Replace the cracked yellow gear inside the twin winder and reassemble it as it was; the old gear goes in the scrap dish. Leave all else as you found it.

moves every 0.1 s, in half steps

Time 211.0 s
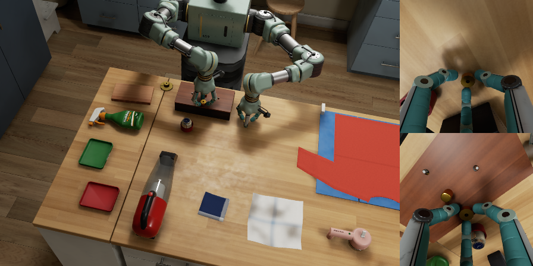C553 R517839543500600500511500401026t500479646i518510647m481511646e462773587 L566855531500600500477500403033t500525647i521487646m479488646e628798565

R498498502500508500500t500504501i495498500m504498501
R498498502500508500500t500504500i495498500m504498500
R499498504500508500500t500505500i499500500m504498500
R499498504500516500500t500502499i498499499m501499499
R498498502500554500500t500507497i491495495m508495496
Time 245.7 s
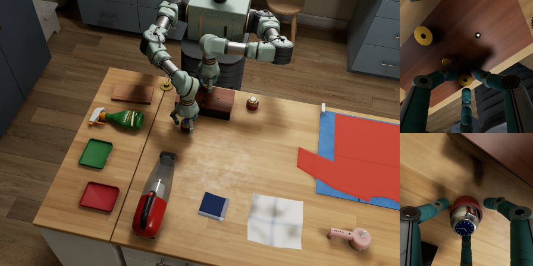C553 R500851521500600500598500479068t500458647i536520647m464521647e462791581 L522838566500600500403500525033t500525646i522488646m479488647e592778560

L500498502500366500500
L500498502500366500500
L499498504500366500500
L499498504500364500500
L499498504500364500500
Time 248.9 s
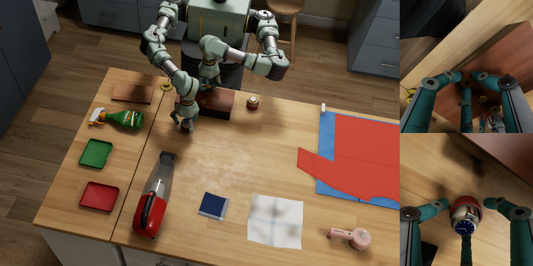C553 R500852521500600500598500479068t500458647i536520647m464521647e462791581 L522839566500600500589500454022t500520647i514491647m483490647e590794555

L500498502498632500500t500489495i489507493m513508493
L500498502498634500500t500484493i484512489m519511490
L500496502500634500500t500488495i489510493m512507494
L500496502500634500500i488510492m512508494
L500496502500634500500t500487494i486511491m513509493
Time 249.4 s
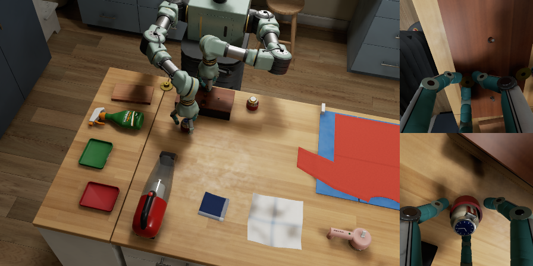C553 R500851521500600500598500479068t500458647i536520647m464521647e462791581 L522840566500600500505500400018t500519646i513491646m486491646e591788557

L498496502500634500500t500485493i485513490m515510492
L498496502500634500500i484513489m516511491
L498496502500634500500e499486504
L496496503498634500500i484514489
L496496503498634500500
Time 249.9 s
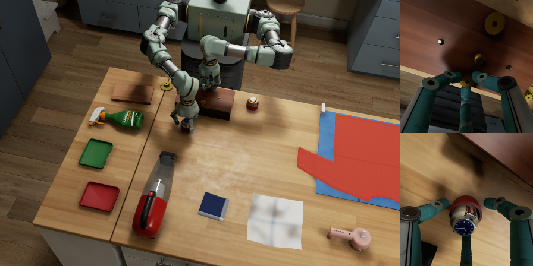C553 R500851521500600500598500479068t500458647i536520647m464521647e462791581 L523840566500600500416500445017t500519646i513491646m487491646e592783558

L496496503498634500500
L497496505500636500500
L497496505500636500500
L495496505500634500500t500485492i484515488m514512490
L495496505500634500500
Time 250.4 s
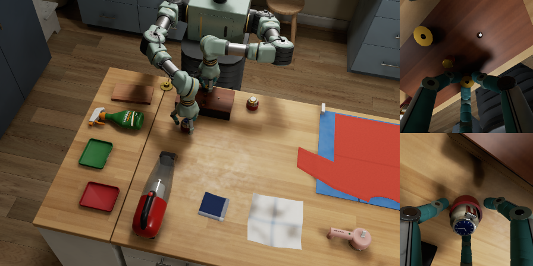C553 R500852521500600500598500479068t500458647i536520647m464521647e462791581 L523840566500600500411500545017t500518646i513491647m487491646e592778560

L497496507500634500500
L497496507500636500500
L497498507500636498500
L497496509502634498500
L497496509500634498500
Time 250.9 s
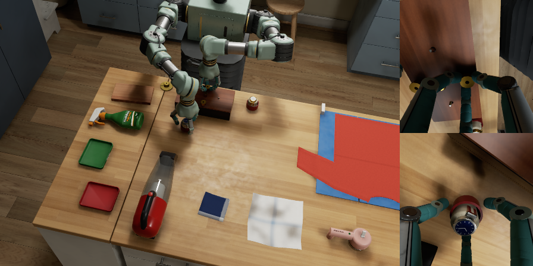C553 R500852521500600500598500479068t500458647i536520647m464521647e462791581 L522840565500600499494501600017t500518646i513491646m486491646e592775561

L499496508502634500500t500485493i485516489
L499496508502628500500
L501496508502588500500
L501496508500544500500
hold
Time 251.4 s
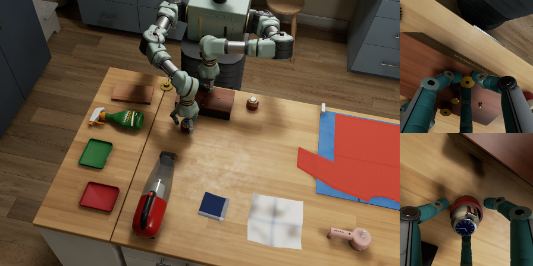C553 R500851521500600500598500479068t500458647i536520647m464521647e462791581 L522840565500600500567500575017t500518646i513492646m486491646e592773562

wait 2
L501498504500500500500
Lt500484492i486516489m514513491
Lt500485493
hold
L500498502500500500500
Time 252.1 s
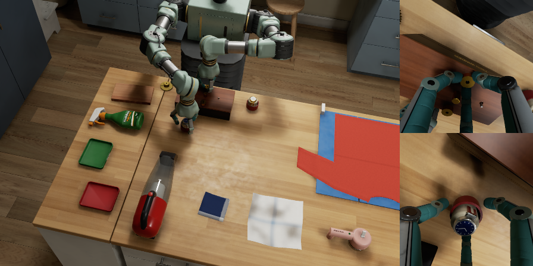C553 R500851521500600500598500479068t500458647i536520647m464521647e462791581 L522840565499600499569501572017t500519646i513492646m486492646e592774562

hold
hold
hold
L501496506500496500500t500489495i489510493m509508494
L501496508502484498500t500497499i497503499m503503499
L501492508502446498500t500501500i501500500m499500500
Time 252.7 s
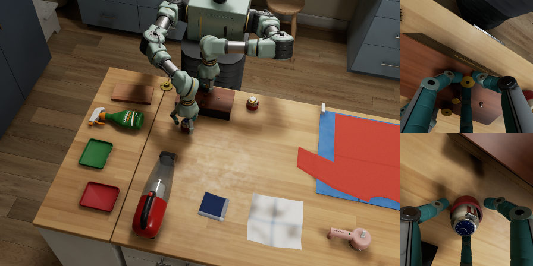C553 R500852521500600500598500479068t500458647i536520647m464521647e462791581 L522840565499600499567501574018t500519647i514492647m486491646e592774562

L501490508502404500500t500502500i502499500m498500500
L501490508500376500500t500504499i503499499m497500499
L501494506500366500500t500505500i504498499m497500499
L501496504500366500500t500503500i506496499m496499499
L500498502500364500500i504497500m496498500
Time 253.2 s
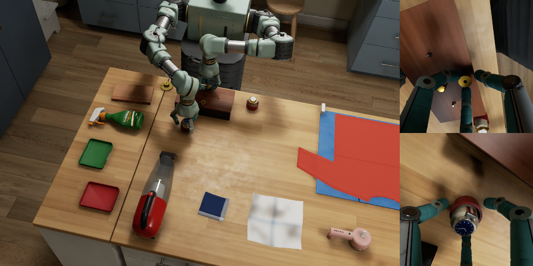C553 R500851521500600500598500479068t500458647i536520647m464521647e462791581 L522839566500600500486500599029t500524646i519489646m481489646e592774562

L500498500500364500500
L500498502500364500500m499499501
L500498502500366500500
L500498502498366500500
L498498502498366500500
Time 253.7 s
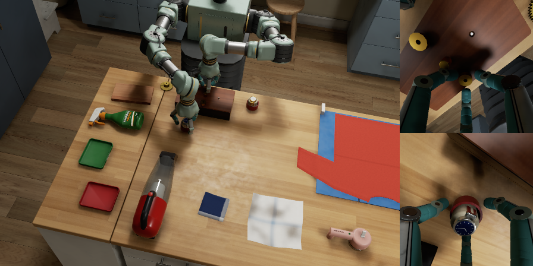C553 R500851521500600500598500479068t500458647i536520647m464521647e462791581 L522839566500600500411500546033t500524646i521488646m479487647e592777561

L498498502500364500500
L500498502500364500500
L500498502500364500500
L501498504500366500500
L501498504500366500500e496526490
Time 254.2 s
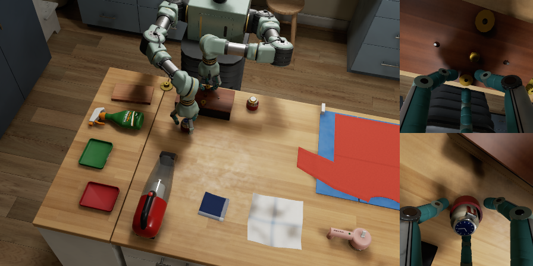C553 R500851521500600500598500479068t500458647i536520647m464521647e462791581 L522839566500600500422500437033t500524646i521488646m479487647e592780559

L500498502500366500500
L498498502500364500500
L498498502500364500500
L499498504500366500500
L500498502500366500500
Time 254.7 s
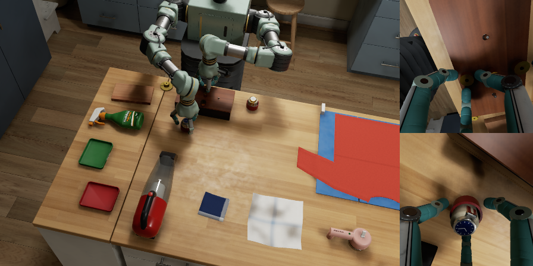C553 R500851521500600500598500479068t500458647i536520647m464521647e462791581 L522839566500600500516500401033t500524646i521488646m479487647e591785558

L500498502500366500500
L500498502500364500500
L499498504500364500500
L499500504500364500500e492536491
L500504502500374500500
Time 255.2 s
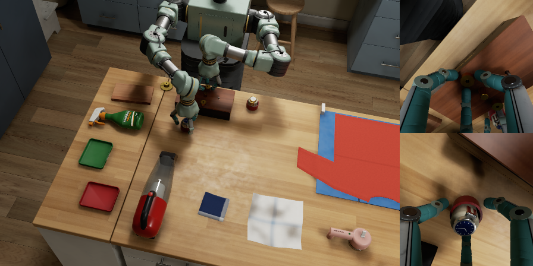C553 R500851521500600500598500479068t500458647i536520647m464521647e462791581 L522839566500600500594500465033t500524646i521488646m479487647e590791556

L500504502500412500500
hold
L499498504500488500500
hold
hold
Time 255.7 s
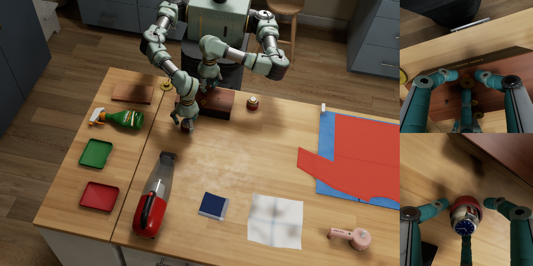C553 R500851521500600500598500479068t500458647i536520647m464521647e462791581 L522840566500600500600500504033t500524646i521488646m479487647e589794555

L500498502500504500500t500496500i497502500m504502500
L500498502500506500500m504503500
L500496502500508500500t500495500i496502500m504503500
L500496502500508500500t500495500i496502500m504503500
L500496502500508500500t500495500i496502500m505503500
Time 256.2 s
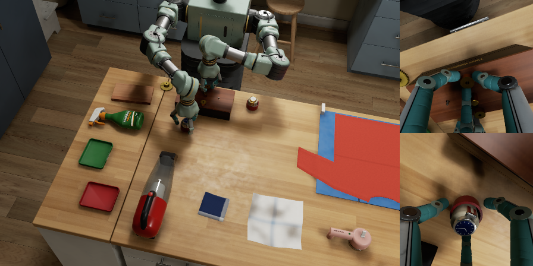C553 R500851521500600500598500479068t500458647i536520647m464521647e462791581 L522839566500600500600500499023t500519647i517490646m483490647e590794555

L500498502500516500500t500501500i496502500m501500499
L498498502498554500500i496502500m500500499
L498498502498596500500t500495498i497502498m506503497
L500498502500624500500t500488496i491506495m513507495
L500498502500634500500t500486494i489507493m515509493
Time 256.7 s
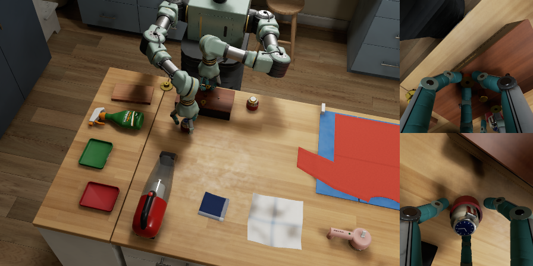C553 R500851521500600500598500479068t500458647i536520647m464521647e462791581 L522840566500600500588500452020t500519647i514492646m484491646e590791556

L500498502500636500500t500486494i488508493m515509493
L498498502500638500500t500485493i486509492m516511491
L498498502500636500500t500484492i484509490m517512489
L498498502500636500500t500483492i483509490m518513489
L499498504498636500500
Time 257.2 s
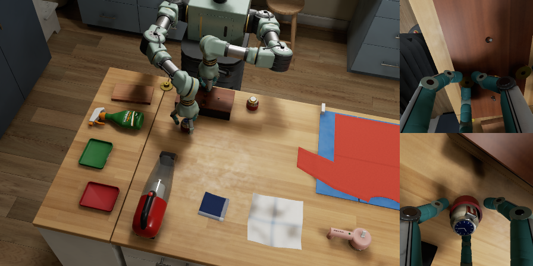C553 R500851521500600500598500479068t500458647i536520647m464521647e462791581 L522840566500600500511500401018t500518647i514493646m486491646e592785558

L497496505498638500500m517513489
L497498505500638500500
L497498505500638500500
L497498505500638500500
L497496507500636500500
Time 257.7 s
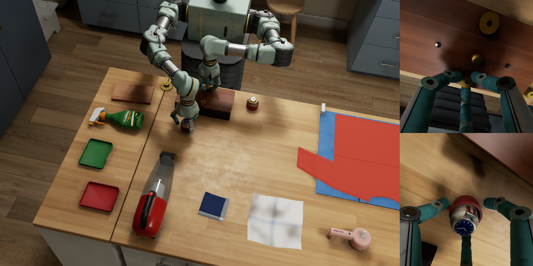C553 R500852521500600500598500479068t500458647i536520647m464521647e462791581 L522840566500600500413500451018t500517647i514492646m486491646e592780560

L497496507500636498500
L497496507500634500500m516514489
L499496506500616500500
L499496506500594500500
L499498506500580500500
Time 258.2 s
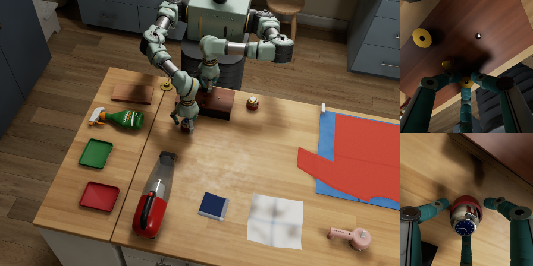C553 R500852521500600500598500479068t500458647i536520647m464521647e462791581 L522840566500600500410500543018t500517646i514492646m485491646e592776561

L499498506500574500500
L499496506500574500500
L499498506500570500500i485513489m517514489
L501498506502556498500
L501498506502540498500i485515489m519512489
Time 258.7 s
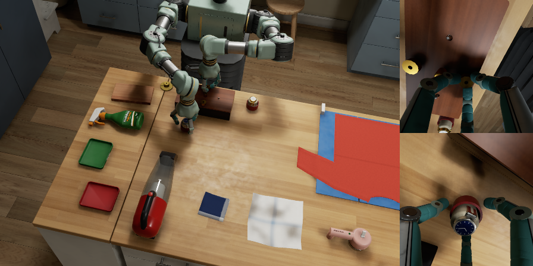C553 R500851521500600500598500479068t500458647i536520647m464521647e462791581 L522840566499600499445500583018t500517646i512489646m484494646e592775562

L499496504502530500500m519509490
L499496504500526500500
L499496504500524500500i486517489m519508490
L499498506500526500500
L499498504500540500500
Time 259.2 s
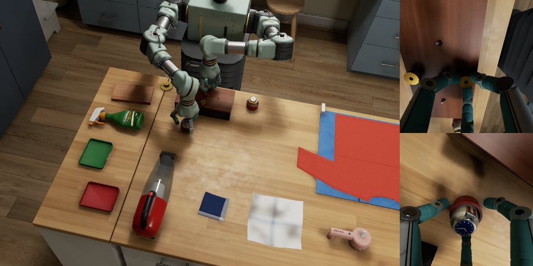C553 R500851521500600500598500479068t500458647i536520647m464521647e462791581 L522840566500600500464500593018t500516646i513489646m484494646e592775562

L499496504500556500500i486518489m519508490
L499496504500568500500
L499496504500572500500
L499498504500574500500
L499496504500574500500i486518488m520507490
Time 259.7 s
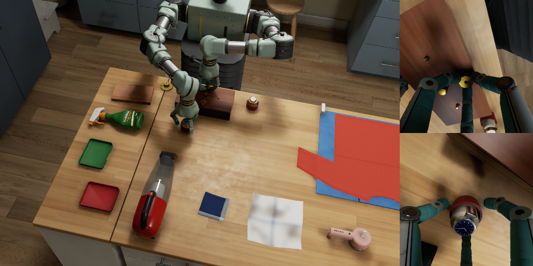C553 R500851521500600500598500479068t500458647i536520647m464521647e462791581 L522840566500600500513500599018t500517646i513490646m484493646e592774562

L499496504500574500500
L499496504500572500500
L499498504498572500500
L499498504498570500500i487519488m521506489
L499496504500548500500m522504489
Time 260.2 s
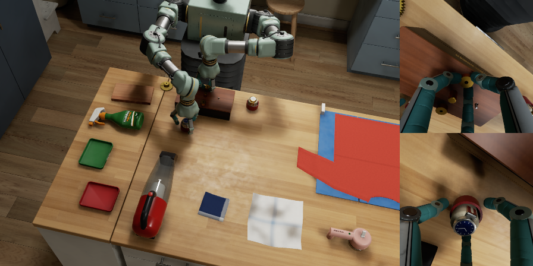C553 R500851521500600500598500479068t500458647i536520647m464521647e462791581 L522840566499600500564501577018t500516646i513490646m483495646e592773563

L499496504500524500500
Li488520488m523502489
L500498502500500500500
Lm524501489
hold
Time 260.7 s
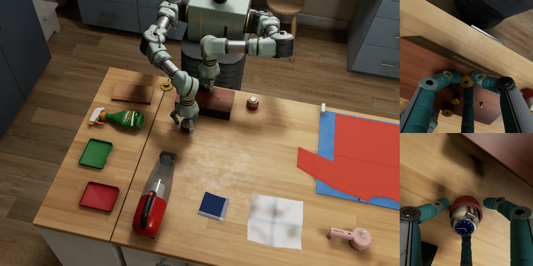C553 R500851521500600500598500479068t500458647i536520647m464521647e462791581 L522840566500600500571500571018t500516646i514490646m484495646e592772563

hold
Li487521488m523501490
Rt500503500i497499500m502499500 Lt500487493i488518490m520501491
Rt500505500i495498500m505497500 Lt500494498i495507497m508501498
Rt500505500 L499498504500500500500t500501500i500499500m499500500
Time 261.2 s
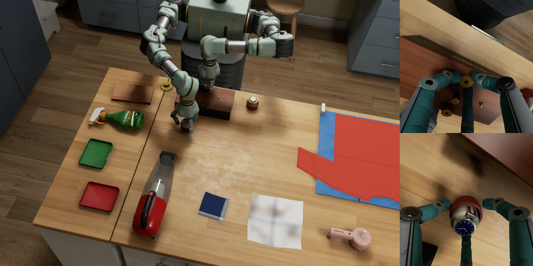C553 R500851521500600500598500479061t500462647i533519647m467519647e462791581 L522840566500600500570500571019t500517647i514490646m483494647e592773563

Rt500505500i495497500m505497500 L499496504t500502500i502499500m498499500
Rt500505500i495497500m505497500 Lt500503500i503499500m498498500
Rt500505500i495497500m505497500 L498494502t500504500i504499500m498497500
Rt500501500i495497500m505497500 L498490502t500510500i509496500m492493499
Rt500509497i488493496m511493496 L500480502500496500500t500517500i516492500m486489499
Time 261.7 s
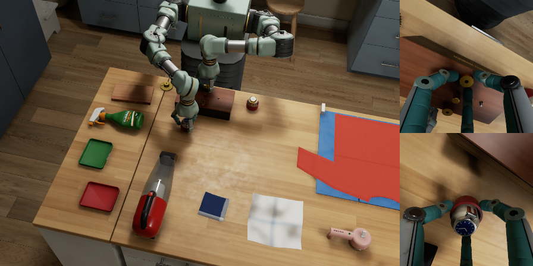C553 R500851521500600500598500479051t500466647i529517647m471516647e462791581 L522839566500600500570500571035t500526647i521486646m477489646e592772563

Rt500521492i475485488m525486488 L502470502500490500500t500519500i517492501m484488500
Rt500531486i464479477m536480477 L514466500500468500500i512494500m489492500
R501494504t500531486i464479477 L530470495500440500500
R501478506t500530486 L551480491500412500500m498498500
R501454508 L565488487500392500500
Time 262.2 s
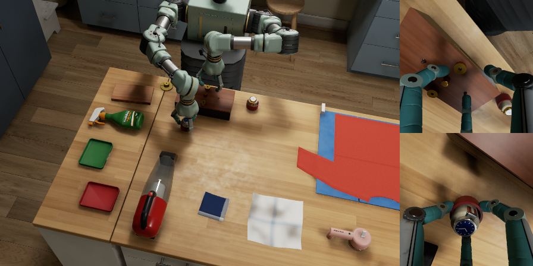C553 R500850521500600500598500479048t500468646i527516646m473516646e462791581 L528833564499600500536500593067t500542647i536479646m464479646e597769565

R502430522 L573492486500380500500i501500500
R505414540 L575494486500376500500
R507418566 L573496486500374498500
R510432587 L573498486500374498500
R511454604 L573498486500374498500
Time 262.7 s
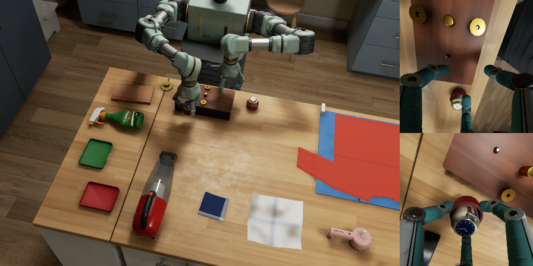C553 R502834533500600500598500479048t500468646i527516646m473516646e457779586 L545833560500600500444500583068t500542647i536479646m464479646e613772567

R510470612 L573498486500376500500
R512484609 L573498486500376500500
R511492604 L573500486500376500500
R510500584 L573502486500374498500
R507504564 L573506486500374498500
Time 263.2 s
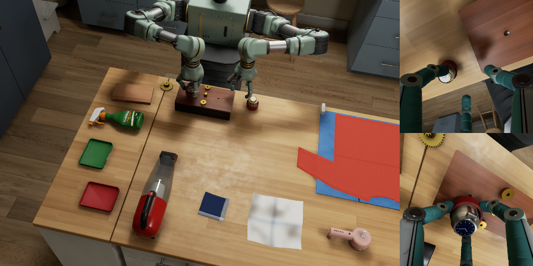C553 R505832555500600499598500479048t500468646i527516646m473516646e445775592 L562833557500600500400500499068t500542647i536479646m464479646e629776572

R504506538 L568512485500378498500
R501502518 L563520488500384500500
L547524490500402500500
L530526495500424500500
Rt500529487i465477477 L512518500500454498500
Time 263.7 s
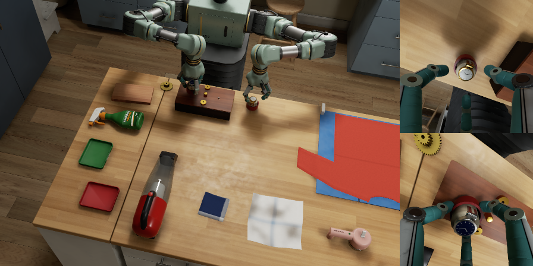C553 R505832558500600500598500479048t500468646i527516646m473516646e444776593 L573838554500600500429500429068t500542647i536479646m464479646e640783576

hold
hold
hold
hold
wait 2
R498500502502500500500 L499508504
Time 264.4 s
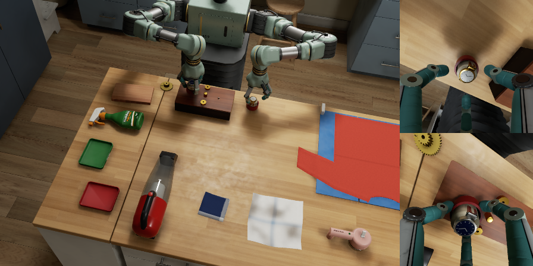C553 R505832558500600500598500479048t500468646i528516646m473516646e444776593 L574839554500600500433500426068t500542647i536479646m464479646e640784576

R498504500 L501522504e502508498
R498508500502500498500 L501540504
R498512500 L500550502
R498514502 L500550502
R498516502500500500500 L498540502
